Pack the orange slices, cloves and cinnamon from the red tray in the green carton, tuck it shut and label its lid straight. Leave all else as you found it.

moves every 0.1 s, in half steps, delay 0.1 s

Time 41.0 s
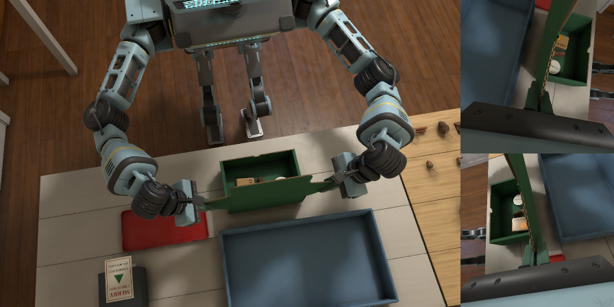C569 R480739307563577511516501401002e404715364 L553739319449586493486500599002e598717394

R500498510500524500507 L498500510500476500507
R499498514500532500500 L498500514500468500500
R499500514500536500500e452498520 L496500513502464500500
R501500514500538498500e454494520 L496500513502462500500
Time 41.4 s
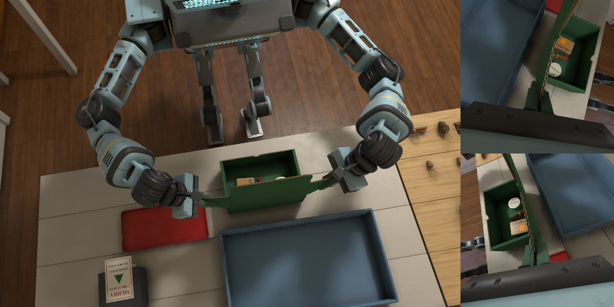C569 R480739309564577499497501400002e398716366 L553739321451586483468500595003e603720397

R503498515500540500500 L494500513500460500500
R503498515500540500500 L494500513500460500500
R505500515500540500500 L492500513502460498500
R506500513500540500500 L490500512502460498500
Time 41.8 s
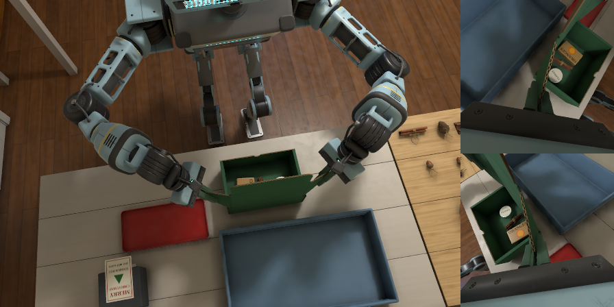C569 R481739312561577480469500405003e389715370 L552739324458585470442500582003e608722403

R508500514500538500500 L490500512502462500500
R508498514500538500500 L488500510502462500500
R510500512500538500500 L486500510502460498507
R510500512500540500500 L486500508500460498500
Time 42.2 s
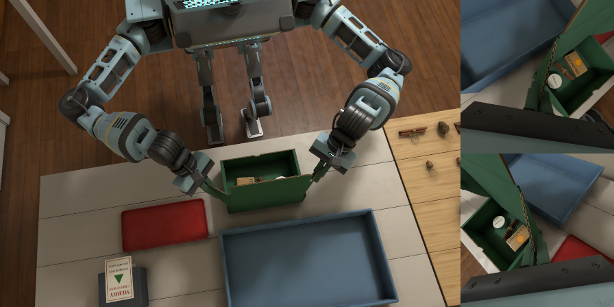C569 R482739315552577463442500418003e387713372 L549739326468586459421500561003e611722405

R512500510500538500500 L486500508500462500500
R512500510500538500500 L487500506502462500500
R513500508500538500500 L485500505502462500500
R513500508500540500507 L483500505502462500500
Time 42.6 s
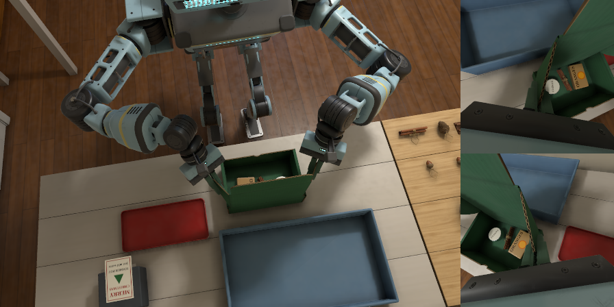C569 R484739317541577451424500435003e390711370 L547739327480586452408500539003e609722403

R515500507500538500500e542486481 L483500503502462500500
R515500507500538500500 L484500501502462500500
R517500505500538500500 L484500501500462500500
R517500505500538500500 L482500501500462500500
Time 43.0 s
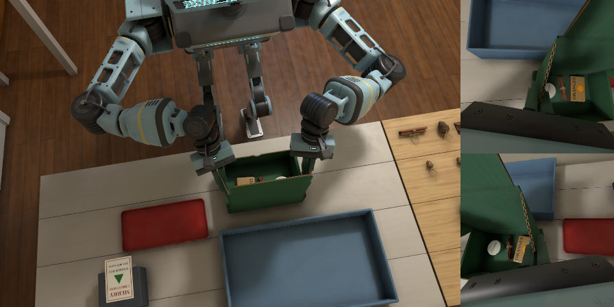C569 R487739319523577440407500464003e398709366 L543739328496586449400500507003e605721399

R515502505498536500500 L482500501498464500500
R510506510487528496500 L485506505488472500500
R507512516475518493500 L490512512476484498500
R503516519469508494500 L493516517468492496500e520518516
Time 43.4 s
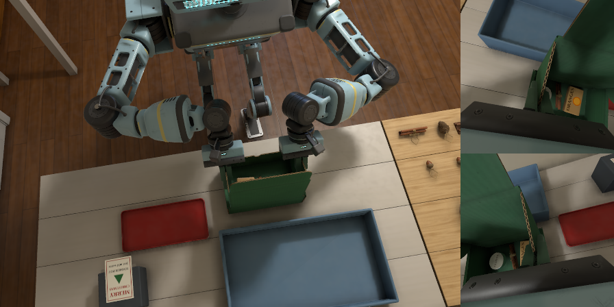C569 R489740321509572431401500487003e408708363 L540740329510582443402500483003e599721395

R501518518467502494500 L495516515466498496500
R499522516465500494500e491524503 L498520514465502494500
R499522516466500496500e496522501 L498520514467502494500
R499520514470498497500e500512500 L498518512470500495500
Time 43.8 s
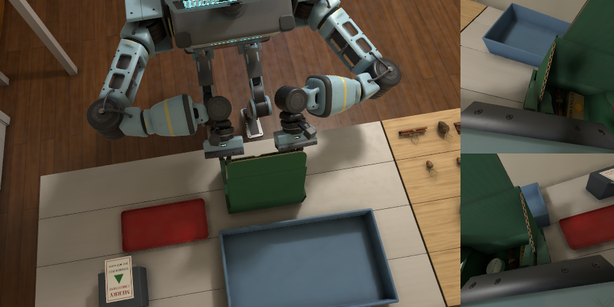C569 R489743325510551415401502490003e407713363 L540743332513564425402498481003e603725399

R504520513472498495500e511476496 L496518509472500495500
R504518511476498496500e530426493 L497516508474502495500e508514512
R504516509484498497500e543404496 L495510505482502497500e510474500
R499512504488498498500e543416500 L497508504488502498500e509448494
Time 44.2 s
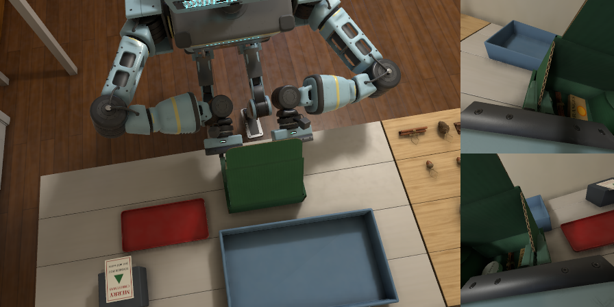C569 R489747327511535407401503489003e410707362 L539746334515549414402497481003e605730402

Re526452503 L498504500494502499500e503460494
hold
hold
L498500498500502498517
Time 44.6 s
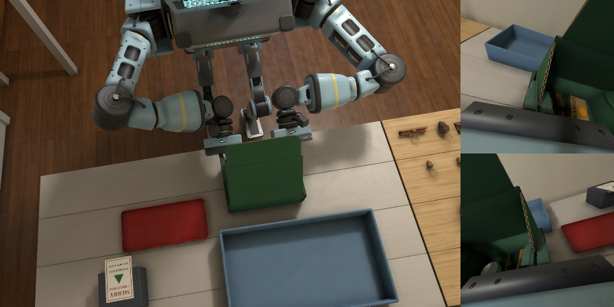C569 R489748327512529405401503489003e416696362 L539747335516544411402497481003e606723401

hold
hold
hold
L500500502502502500500
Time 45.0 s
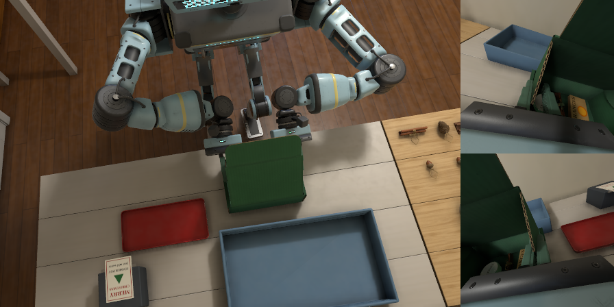C569 R489748327512529405401503488003e416696362 L539747335515544411402497482020e606723401

L497500516508506501500
L496498532516510501500
L493498548524514500500
L496498554529518499503
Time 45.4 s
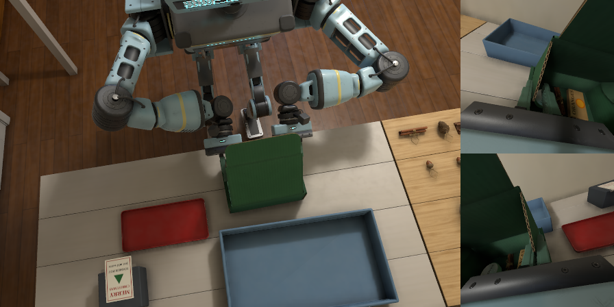C569 R489748327513529405401504488003e416696362 L539747340510551415401498487020e608722402

L507494550527524499500
L523486539523528498505
L542480528519532497500e564464573
L549474519513536498504e566464587
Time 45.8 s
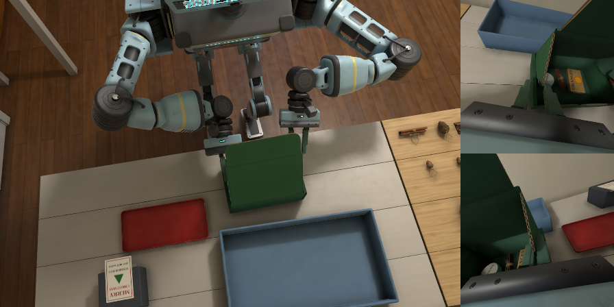C569 R489748327513529405401504488003e416696362 L541745350496566425400501506027e616717410

L549468511510536500500
L542464504508536499505
L531456496507536497500
L520452489507538497506
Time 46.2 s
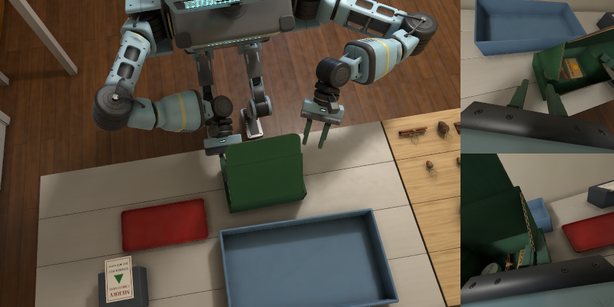C569 R489748327513529405401504488003e416696362 L551738352478571433405501532036e628711427

L508444481507538497500
L499440473507538497505
L491438470505538495500
L490436468503538494506
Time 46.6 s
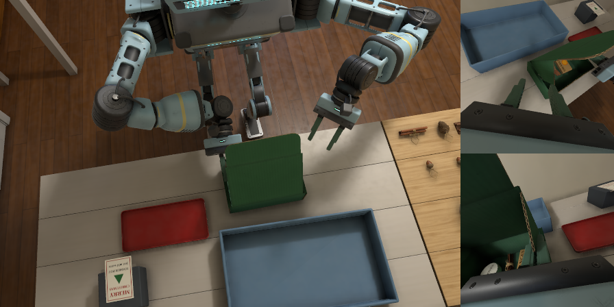C569 R489748327513529405401503488003e416696362 L553725347462575445418500557047e629707429

L490436468505536497500e472472454
L487438469505536497504e468472452
L479444470503538496500e461472446
L467456470503538496503
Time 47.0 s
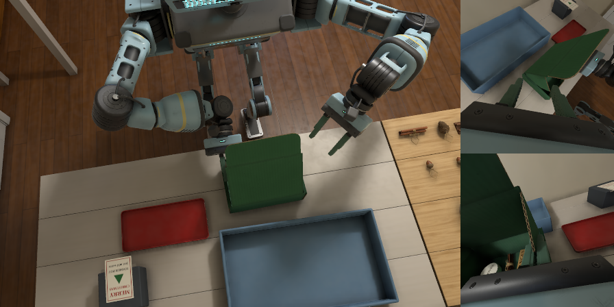C569 R489748327513529405401503488003e416696362 L550712340451577460437500577057e623701419

L451464469503538496500
L434482472503536494500
L414498472501534494500
L401512474501534496500
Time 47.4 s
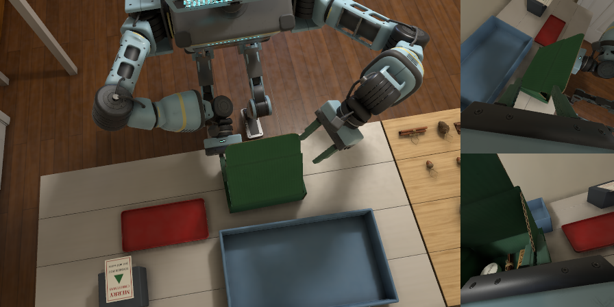C569 R489748327513529405401503488003e416696362 L540705335445580474458500591060e611697405

L399518476501532496500
L408516479501528496500
L432512484501520496500
L458514494500512498500
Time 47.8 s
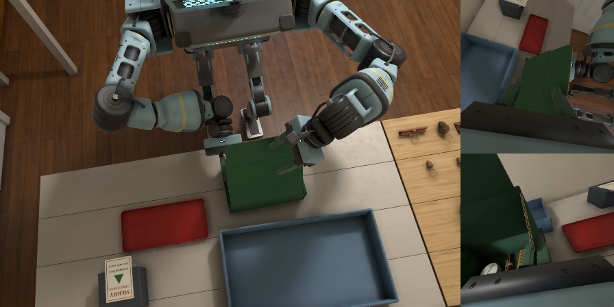C569 R489748327513529405401503488003e416696362 L519708330443582489481500598060e593696392

L482522511
L494534523
L499534528
L497534526
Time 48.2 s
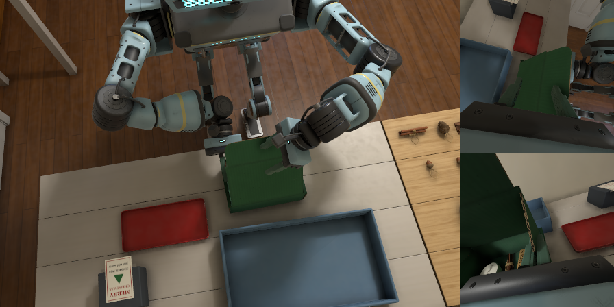C569 R489748328513529405401503488003e416696362 L513713332443582492486500599060e591698391

L498542520
L500550510e517520507
L502554500
L501548492498500498497
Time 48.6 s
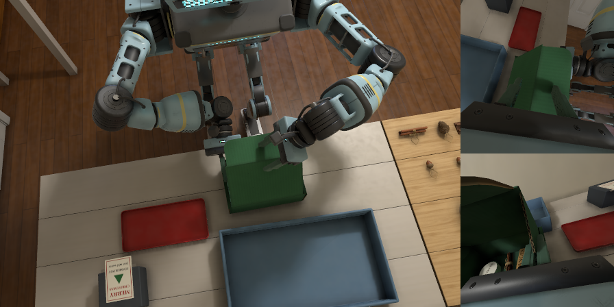C569 R489748327513529405401503488003e416696362 L513721336443582492486499599060e595702392

L504542487498500498500
L505532485498500500494
L504522489
L501514492
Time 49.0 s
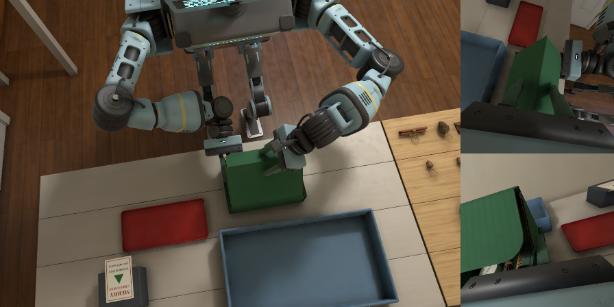C569 R489748327512530405401503488003e416696362 L513728334442581493486500599053e596706392

L501510496
hold
hold
L500506498500500498497
hold
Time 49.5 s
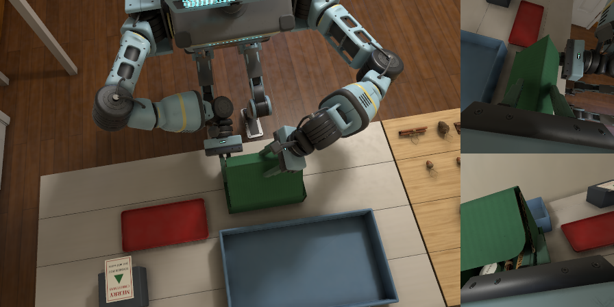C569 R489748327512530405401503488003e416696362 L513728334443581492486500599053e596706392

L500506498498498500497
L500506498498498500500
L500504498500500500497
hold
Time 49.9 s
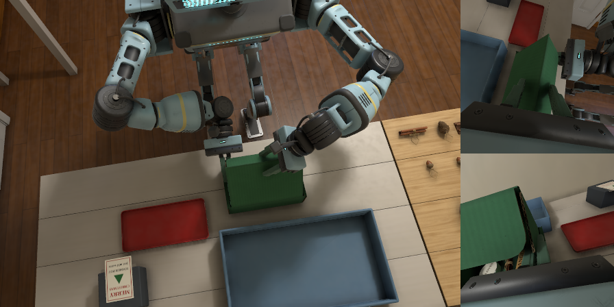C569 R489748327512530405401503489003e416696362 L513728334443582492486500599048e596706392

L500504498498500498497
hold
L501504496498498500497
hold
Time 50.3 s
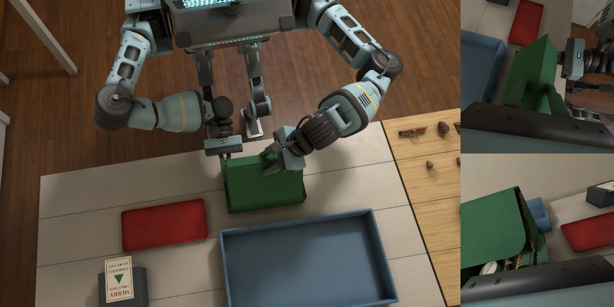C569 R489748327511530405401503489003e416696362 L513729334443582493487500599042e595706392

L500504498500500500497
hold
L500504498500500500497
hold
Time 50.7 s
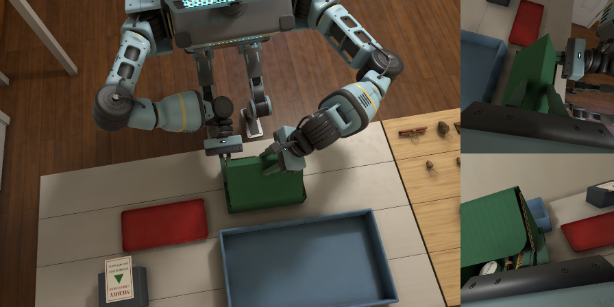C569 R489748327511530405401503489003e416696362 L513729334443582492487500599039e595706392

L500504500500498500497
hold
R500500502498500500517
hold
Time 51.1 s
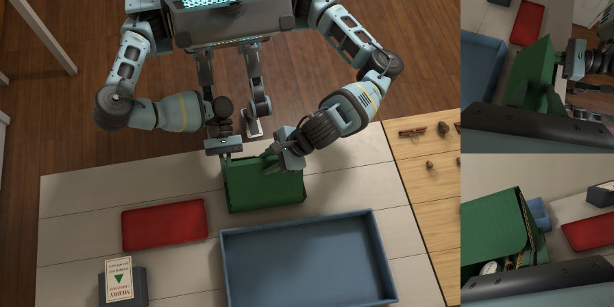C569 R489748327512530405401503489003e416696362 L513729334443582491486501599037e596706392

hold
hold
R500502502504498499500
R498500510510496502500
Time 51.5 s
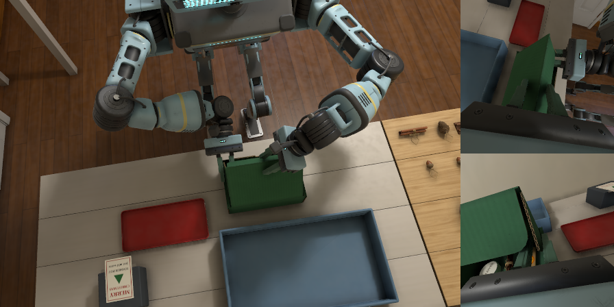C569 R489748327512529405401503489020e416696362 L513729334443582491486501599037e596706392

R496498520517494505500
R496500532527490507500
R495500540533486508500
R492500543535486508500e464466518
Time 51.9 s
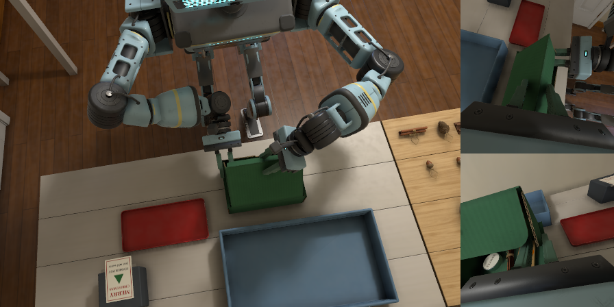C569 R489748332515542410401501484020e412693364 L513729334443582491486501599037e596706392

R489500539532484512503
R479498527524480514500
R467496514513474517500 L500506502498500498500
R459494505505470519500 L498516512488500498500
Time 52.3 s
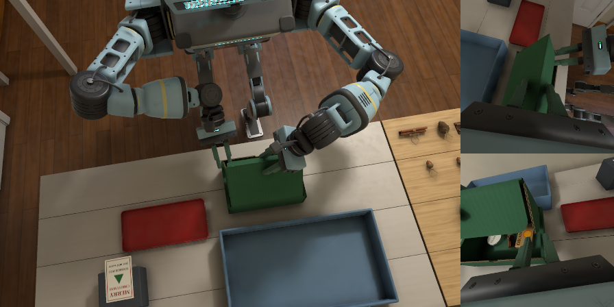C569 R486747340521562424404498472023e403687368 L513729334443582491486501599037e596707392

R454492496498468520504 L498526522476500496500
R455494492496468522500e422508537 L497536528469500494500
R453496489494468521500e428520538 L497540528465500494500
R452496487494468521500e427526542 L498542524463500493500
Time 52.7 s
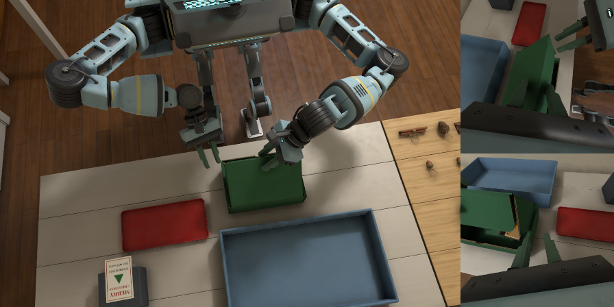C569 R476746340528566430414485451027e387686375 L513733338445581478486517598037e602709396

R450496483494468521503e433528545 L498542522463500493500
R448494472492470523500e435530545 L498544520463500493500
R444494461487472524500 L499540518467500494523
R442496449486474524500 L499530518478500496500
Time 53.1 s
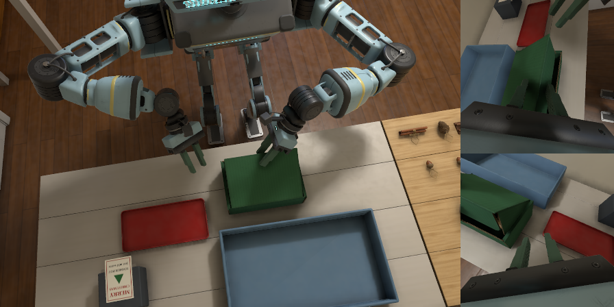C569 R467745337534567434430472435030e372692385 L512740342448575458487541590037e609713402

R442496441483474525500e466524532 L499520518488500498529
R440496436483476525500 L497518518
R441496434481476525500 L497520518
R443494435481476525500 L497530518e505512505
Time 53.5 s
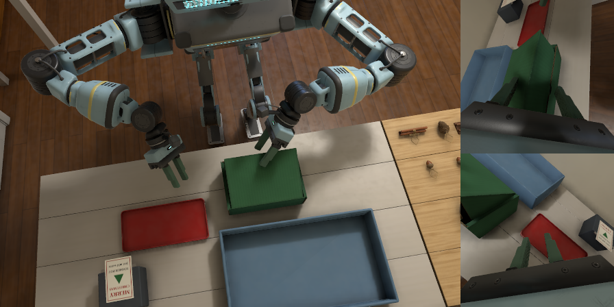C569 R453744324535566434453451427030e365696392 L512746347450569448488555583075e611717404

R442496437481476525500e485514516 L498538514e503516505
R440496436481476525500 L498540510e501520504
R439498434481476525503 L499540508e501520504
R437498432481476525500 L499534504
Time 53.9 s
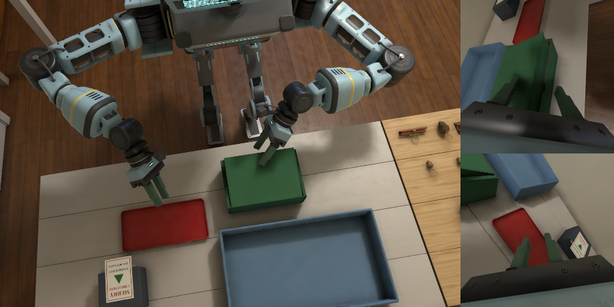C569 R440743310535563431477435428030e361699396 L511752350449569448488555583074e612720405

R433502431483476525500 L500526502
R425508430484480521500 L500520502
R419516428487482518500 L500510500
R416524434492488513500 L500490500
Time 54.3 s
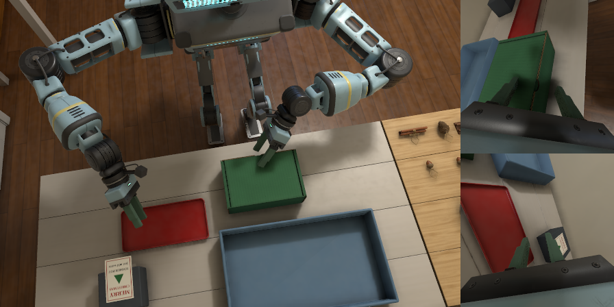C569 R426744295537560429500424435033e361699396 L511758350449569448488555583075e612723406

R423526443494494509500 L505464497502498502500
R446522462 L512440488507494507500
R467514478 L523432476514488511500
R483508491 L532450467520482516500e509468506
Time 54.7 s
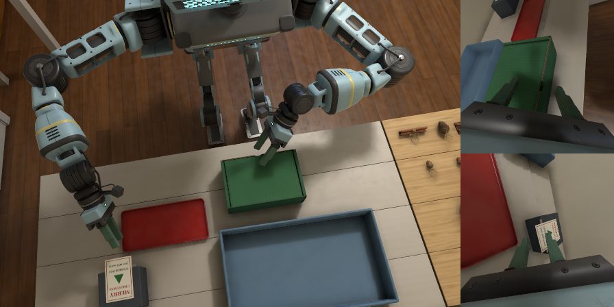C569 R410749283537560429509422439033e363703393 L512751349449569448486552584074e612720406

R494504497 L537472462523480518500
L540480460525478521500
L538482460525478521500
R500500500 L537484462523478518500
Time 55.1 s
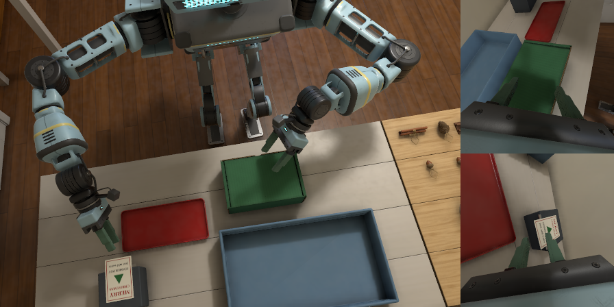C569 R408750281537560429509421439033e363704392 L520743342447570452467535588074e614716408

L537484462523478518500
L538484460525478519500
L535484462523480518500
L528488470518484515500
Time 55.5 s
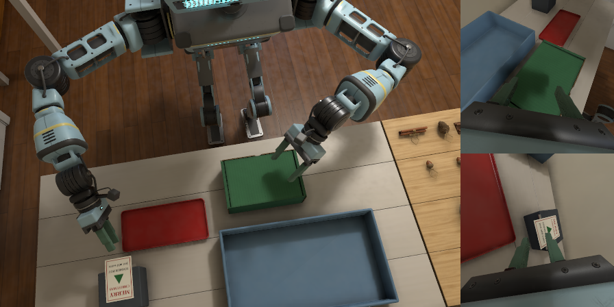C569 R408750281537560429509421439033e363703392 L528740333445571457449513585074e615715408

L520492481510488510500
L510496490505494505500
L505498497
hold
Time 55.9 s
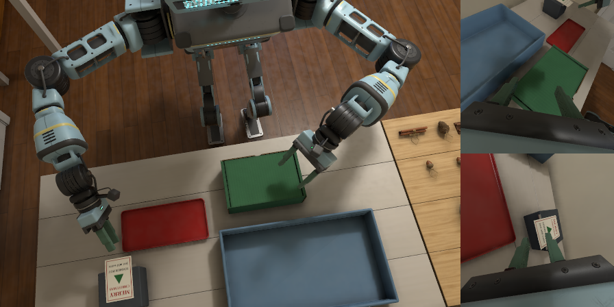C569 R408750281537560429509421439033e363703392 L532738328442570459442500581074e614716408

L500500500
hold
hold
R499512492500498500500 L500500500500500500460
R501522482 L500500500500500500460
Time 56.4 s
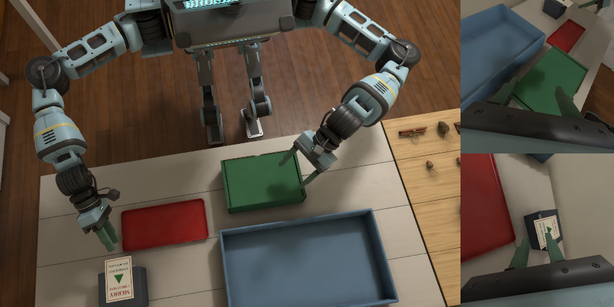C569 R408750281537560429509421439033e363703392 L532738328442570458441500581074e614716408

R503532472500498500500 L500500498500500500460
R506532467500498500497 L500500500500500500460
R504524466 L500500500500500500460
R506508467500500500493 L500500500500500500470
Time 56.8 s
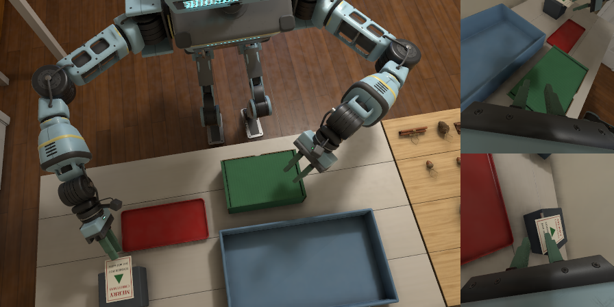C569 R409757275538560430510422439030e367707387 L532738328442571459442500581023e614716408

R505496472e522500478
R504492480500500500489e517492485
R500486488e510494492
R502482490498500500488
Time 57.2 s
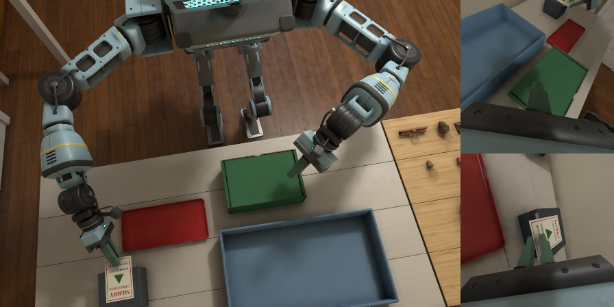C569 R410756270538560430511422439012e372708383 L532738328442571459441500581000e614716407

hold
R499506504
hold
hold
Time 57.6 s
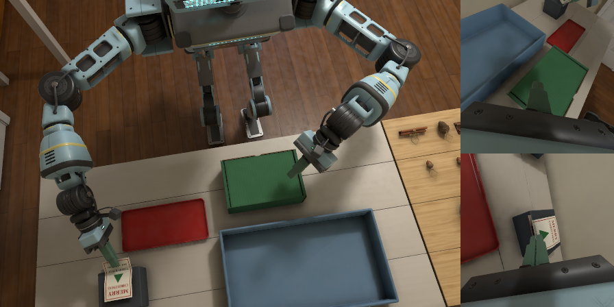C569 R410753269539559429510421440000e372707382 L532738328442570458441500581000e614716408

hold
R499494508
R498476512
R498448514
